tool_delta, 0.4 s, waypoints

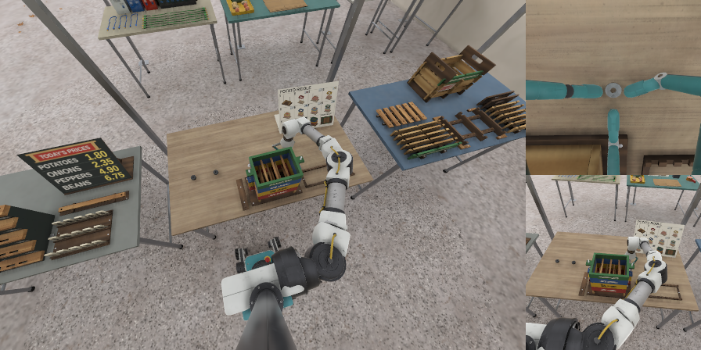R 148 1045 651, 0 100 0, 97 0 -26, 30, tips 0 -21 167, 18 11 168, -19 11 168. Base. Camera 1052, 0 90 44, 100 0 0

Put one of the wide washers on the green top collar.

R498500529505500501501t500500500i500500500m500500500 B500500500
